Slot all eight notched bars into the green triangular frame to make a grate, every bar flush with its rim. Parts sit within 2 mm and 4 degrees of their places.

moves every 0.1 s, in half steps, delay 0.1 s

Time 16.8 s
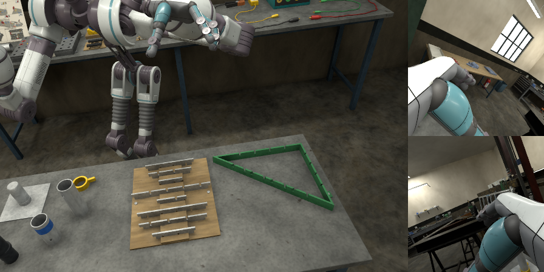C543 R315602451562541433445463426119t521486652i530630654m506630655e270699533 L482581417503541409401512502119t521514652i530370654m506370654e522631524

hold
hold
hold
Li501500500
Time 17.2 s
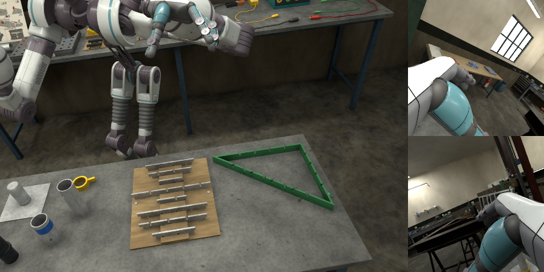C543 R314602451562541433444463426119t521486652i530630654m506630655e270699533 L481581417503541409401512502119t521514652i530370654m506370654e522632524

Li502500500m501500500
Li503500500m502500500
Lm503500500
hold
hold
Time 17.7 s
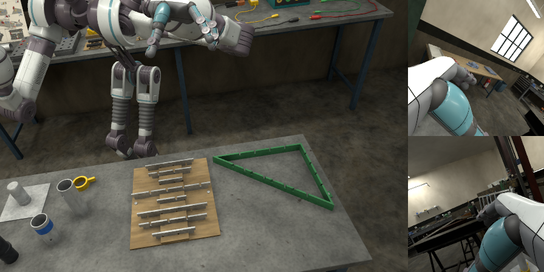C543 R314602451562541433444463426119t521486652i530630654m506630655e270699533 L481581417503541409401512502119t521514652i533371654m508370654e522632524

hold
Li501500500
L500504498t500498501i501505501m500502500
L498514496504504500500t500495501i500509501m500506500
L496526494508510500500t500491501i500511500m500509500
L495538490512514499500t500489501i500510500m500511500
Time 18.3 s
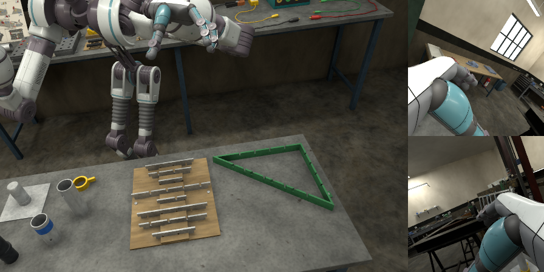C543 R314602451562541433444463426119t521486652i530630654m506630655e270699533 L481583416502543410401512504115t521511652i533378655m509374654e522632524

L495552486514516497500t500489501i500510500m500511500
L493566482518520497500i500510500m500511500
L489576479522524497500i500511500m500511500
L489582477524528495500t500499498i500511500m500511500
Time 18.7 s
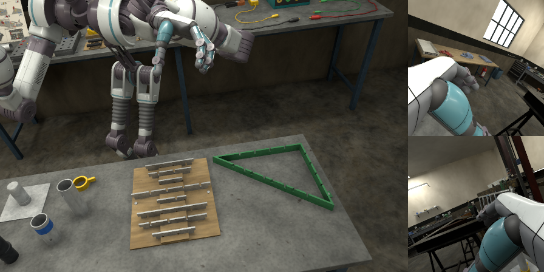C543 R315602451562541433444463426119t521486652i530630654m506630655e270699533 L479595413491553416403513518088t522498655i533391655m509388654e522639526

L487588477524530493500t500495499i500511500m500511500e499540520
L487592475524530491500t500492499i500511500m500511500
L487592475524530491500t500490500i500511500m500511500
L487592475523530489500t500489500i500511500m500511500
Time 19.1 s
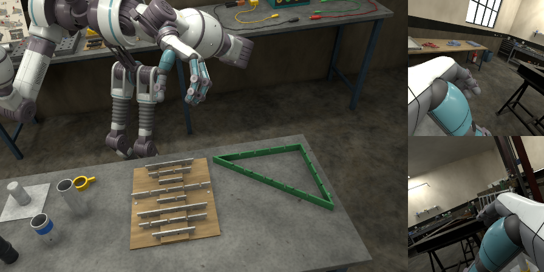C543 R315602451562541433444463426119t521486652i530630654m506630655e270699533 L476613409478567429409513540068t522492653i533405655m509402655e522648530

L487592475523530487500t500489500i500511500m500511500
L487592473521530487500t500489500i500511500m500511500e503506512
L485594473521530487500t500489500i500511500m500511500
L485594475521528485500t500489500i500505500m500511500
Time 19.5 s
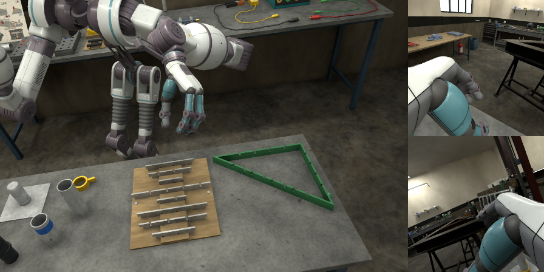C543 R314602451562541433444463426119t521486652i530630654m506630655e270699532 L472633404472580447421512560041t522479653i534419655m509416655e522651532

R500500500 L485594475519528483500t500489500i500505500m500505500
L483596475519530481500t500489500m500505500
L483596475517530481500t500488500e504474494
L483594473515530481500t500496499i500503499m500504499e503466490
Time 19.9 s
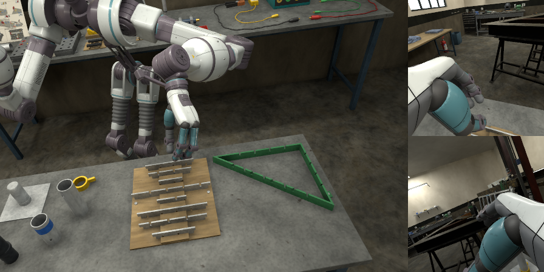C543 R315602451562541433444463426119t521486652i530630654m506630655e270699532 L469653399473590465437511577020t522465653i534425655m509424655e522649533

L483598475515530479500t499500500i500500499m500501500e503460486
L483600475515528479500t499499500i500499500
L483600475513528477500t500495499i500501500m500501499
L481600475511530477500t501487496i499506498m500505497
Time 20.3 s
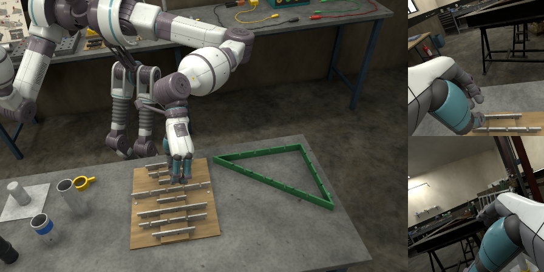C543 R315602451562541433444463426119t521486652i530630654m506630655e270699533 L466674395481596480456510589016t521462653i534426654m509426655e523641529

L481600475509530478500t500499500i500499500m500499500
L483598477509526478500t500499500i500499500m500500501
L485588481507522480500t500496500i500501500m500501500
L487574485503518484500t501490497i499505499m500505498
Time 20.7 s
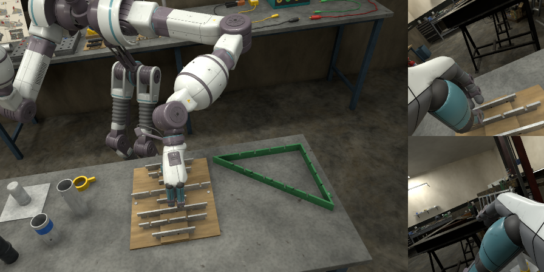C543 R315602451562542433444463426119t521486652i530630654m506630655e270699533 L462694390494599490476508597009t522456652i533427654m509427654e521625520

L489560491501516490500t500503501i500498501m500498501
L494546494502510494500
L498532496502506496500
L500516498m500498500
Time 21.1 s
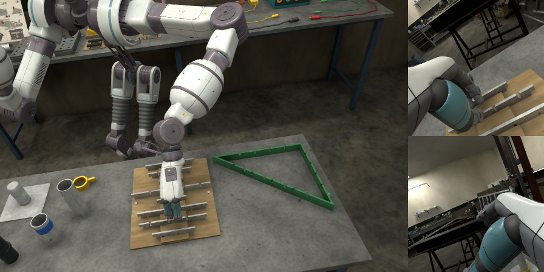C543 R315602451562541433444463426119t521486652i530630654m506630655e270699533 L461706388500600492486508599010t522457652i533427654m509427655e515612510

hold
hold
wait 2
L494504498
L488510497
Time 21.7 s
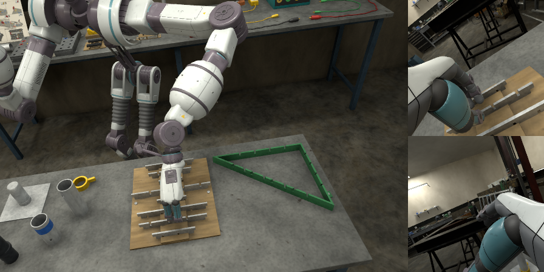C543 R315602451562541433444463426119t521486652i530630654m506630655e270699533 L461707388501600492487508599012t521458653i533426655m509426654e514611509

L490514497
L496514498
L500516500
L500518500
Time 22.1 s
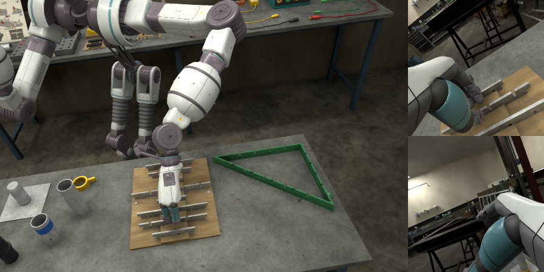C543 R314602451562541433444463426119t521486652i530630654m506630655e270699533 L459709388501600493487507599012t521458653i533426655m509426654e512609506

L500518500
L500516500
L500512500
L500510500
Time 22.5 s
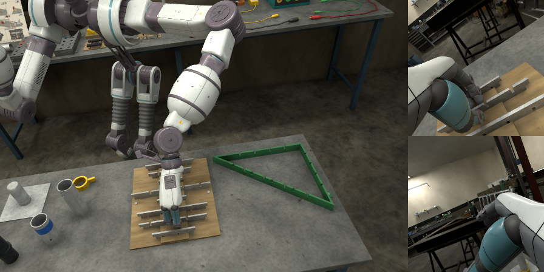C543 R315602451562541433444463426119t521486652i530630654m506630655e270699533 L459713388501600493487507599012t521458653i533426655m509426654e511608505

hold
L500500500
hold
hold
Lt500499500i500502500m500501500
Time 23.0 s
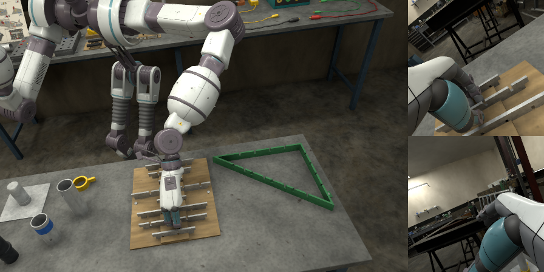C543 R315602451562541433444463426119t521486652i530630654m506630655e270699533 L459714388501600492487508599012t521458653i533426655m509426654e511608504

Lt500496500i500505500m500504500
L500500498
Lt500496500i500506500m500505500
Lt500497500i500506500m500505500
Lt500497500i500501499m500505500
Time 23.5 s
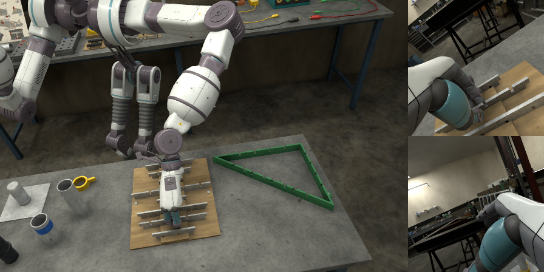C543 R315602451562541433444463426119t521486652i530630654m506630655e270699533 L459714388501600492487508599004t522454653i533430655m509430654e510608504

Lt500498499i500503499m500501499
Lt501491497i499505498m500502498
Lt502484494i498509497m499505496
Lt502483494m499507496
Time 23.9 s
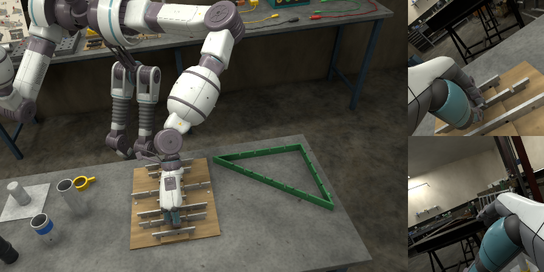C543 R315602451562541433444463426119t521486652i530630654m506630655e270699533 L459714388501600492487508599002t522454653i534432655m509431654e510608504

Li498510497
Li498510496m500507497
hold
hold
L500488500
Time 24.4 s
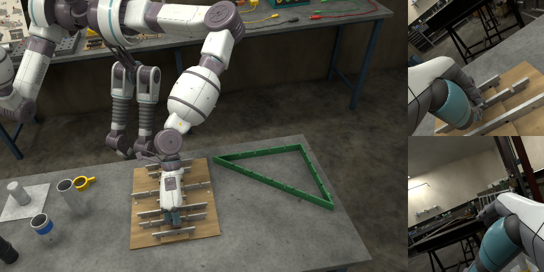C543 R315602451562541433444463426119t521486652i530630654m506630655e270699533 L459714387501600492487508599000t522453652i534433655m509432654e510608504

L502476502
L510462505
L523458511
L543458522
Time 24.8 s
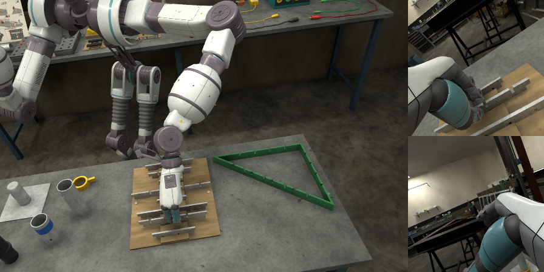C543 R314602451562541433444463426119t521486652i530630654m506630655e270699533 L460710388501600492487508599000t522453652i534433655m509432654e512609507

L560466531e557622591
L574476538e547646602
L588480543e531638599
L597482547e519624597
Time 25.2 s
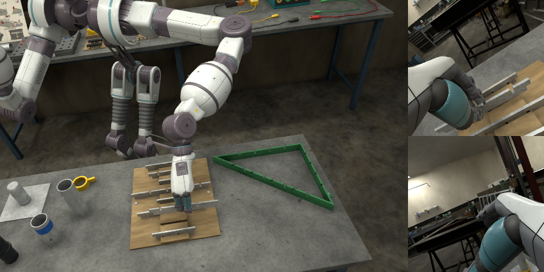C543 R315602451562541433445463426119t521486652i530630654m506630655e270699533 L471703394501600492487508599000t522453652i534433655m509432654e522630524

L597484549e509608590
L599486549502498500500
L599490549
L601492549
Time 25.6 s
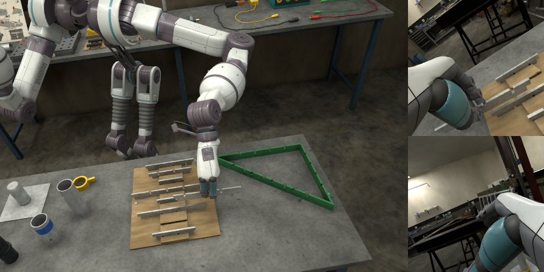C543 R314602451562541433445463426119t521486652i530630654m506630655e270699533 L491700404500600493487507599000t522453652i534433655m509432654e524653543

L599494549
L599494549
L599496549e501520552
L601498549502498500500
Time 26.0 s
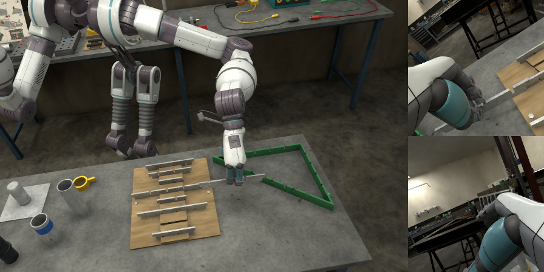C543 R315602451562541433445463426119t521486652i530630654m506630655e270699533 L512699414500600493486507599000t522453652i534433655m509432654e524663556

L601500549
L601502547
L599504549
L592506545
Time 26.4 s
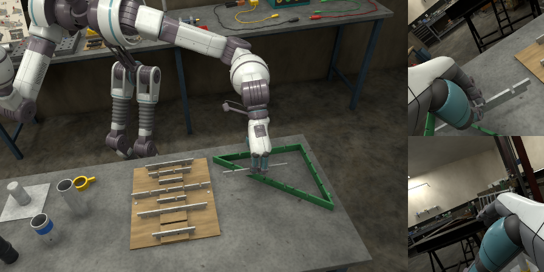C543 R315602451562541433445463426119t521486652i530630654m506630655e270699533 L533699425500600494486506599000t522453652i534433655m509432654e523667565

L584508542502500498500
L570512534
L558516529
L539514518e501498510
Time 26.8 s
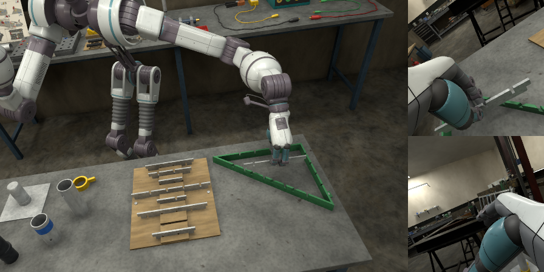C543 R315602451562541433445463426119t521486652i530630654m506630655e270699533 L550701434500600494486506599000t522453652i534433655m509432654e523669571

L521514511
L508508506
L504506504
hold
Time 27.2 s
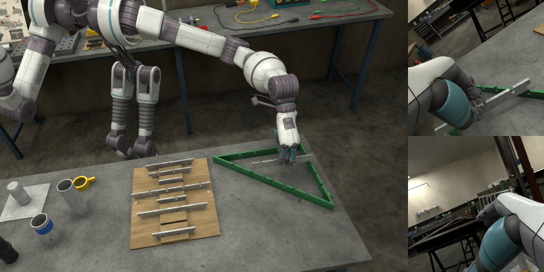C543 R315602451562541433444463426119t521486652i530630654m506630655e270699533 L556705437501600495486505599000t522453652i534433655m509432654e523669572

L500500500
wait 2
L500498500
L502502498502498500500
L502504498502496502500
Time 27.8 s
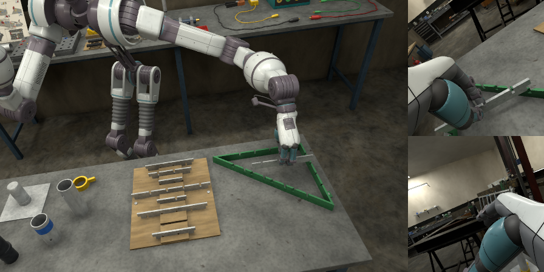C543 R315602451562541433444463426119t521486652i530630654m506630655e270699533 L556705437501600495486505599000t522453652i534433655m509432654e523669572

L502508498
L502508500502498500500
L500510500
L500508500
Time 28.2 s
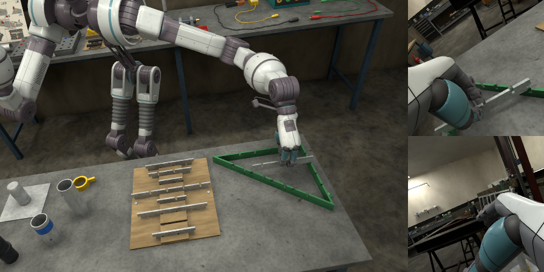C543 R315602451562541433444463426119t521486652i530630654m506630655e270699533 L557707436500600496484504599000t522453652i534433655m509432654e523669572

L500510500
L500510500
L498512500
L500510500
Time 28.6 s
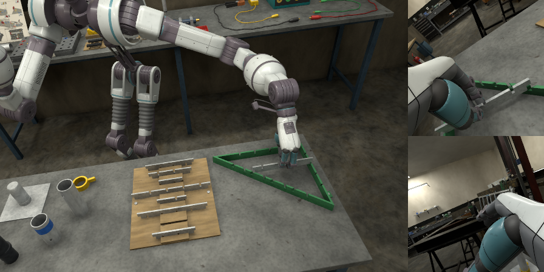C543 R315602451562541433444463426119t521486652i530630654m506630655e270699533 L557709436501600497484504599000t522453652i534433655m509432654e522670572

L500510500
L500510502
L498510502
L500510500
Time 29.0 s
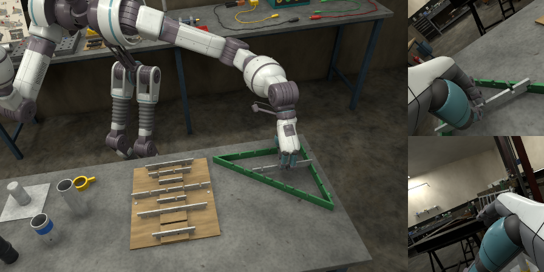C543 R315602451562541433444463426119t521486652i530630654m506630655e270699533 L557712436501600497484504599000t522453652i534433655m509432654e522671572

L500510500
L500510500
L500510502
L500510502
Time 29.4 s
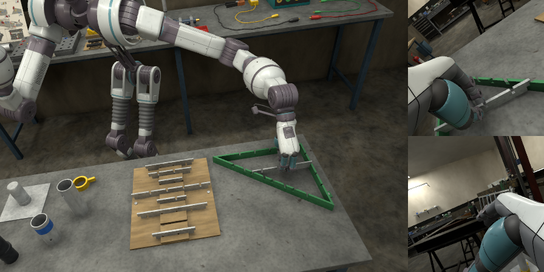C543 R315602451562541433444463426119t521486652i530630654m506630655e270699533 L557714436501600497484504599000t522453652i534433655m509432654e522671572

L500506500
hold
hold
hold
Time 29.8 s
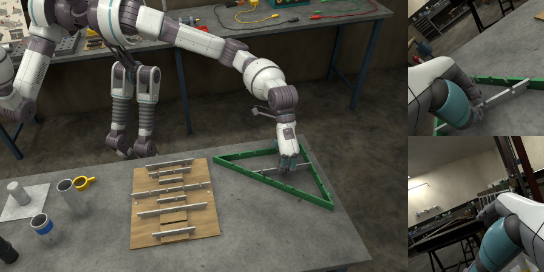C543 R314602451562541433444463426119t521486652i530630654m506630655e270699533 L557715436501600496484504599000t522453652i534432655m509431654e521672572

L500502502t502490497i499505498m499505498
Lt500498500i500501500m500501500
Lt500501500i500499500m500499500
hold
Lt500501499i500499499m500499499
L500502500t500501500
Lt500504500i500497500m500497500
Li499497500m500496500
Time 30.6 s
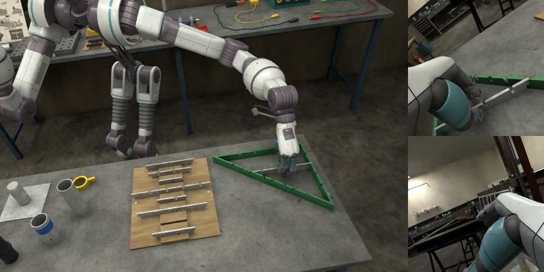C543 R315602451562541433444463426119t521486652i530630654m506630655e270699533 L557716436501600496484504599004t521454652i534430654m509429654e521672572

Lt500502500m500497500
Li500497500
L500496500
L500486500t500501500
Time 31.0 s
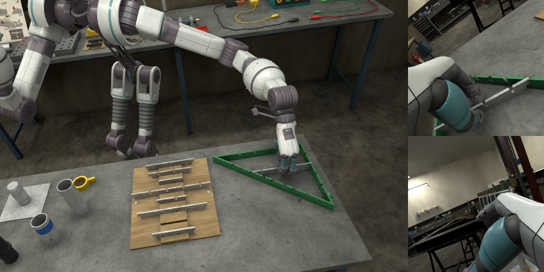C543 R315602451562541433444463426119t521486652i530630654m506630655e270699533 L557716436501600496484504599011t521457652i533427654m509426654e521672572

L496474500
L484464501t500501501m500500501
L466462500
L442466501500502500500e503494516
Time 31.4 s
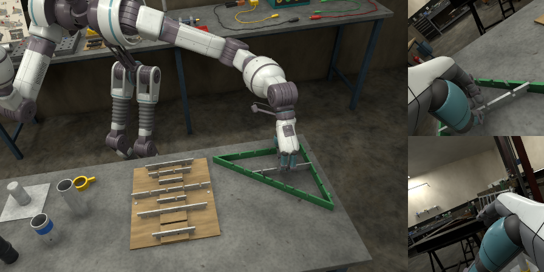C543 R315602451562541433445463426119t521486652i530630654m506630655e270699533 L555711436501600496484504599012t521458653i534426654m509426654e522671572

L422474502498502500500
L404480505
L396484503
L392486504
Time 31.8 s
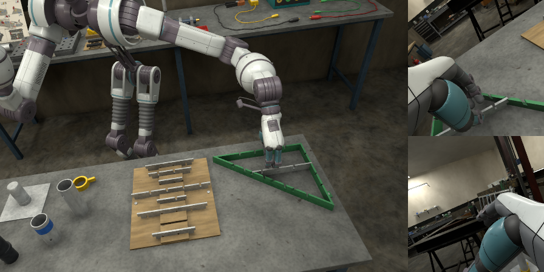C543 R315602451562541433444463426119t521486652i530630654m506630655e270699533 L540705437501600495484505599013t521459653i534426654m509426655e522671576

L390490504500502502500
L390492504498502502500e498504504
L390494504
L390494504
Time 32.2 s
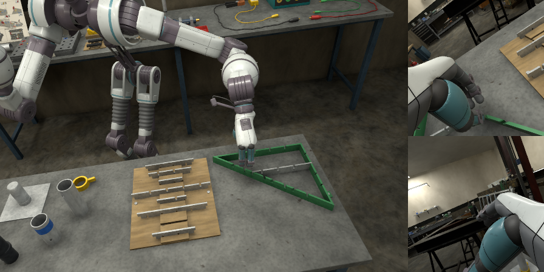C543 R314602451562541433444463426119t521486652i530630654m506630655e270699533 L518703437501600495485506599013t521458653i534426654m509426655e521673577

L390496504500502502500
L392496504
L392498504498502500500
L390500504e501496474
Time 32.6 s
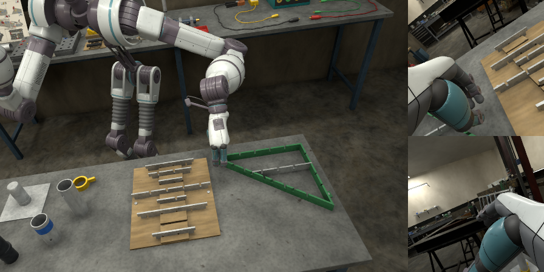C543 R315602451562541433444463426119t521486652i530630654m506630655e270699532 L495702438501600494485506599013t521458653i534426654m509426655e520674575

L390504506e502492468
L392504504500502502500e502492460
L394508504e502494456
L402510503e502492454
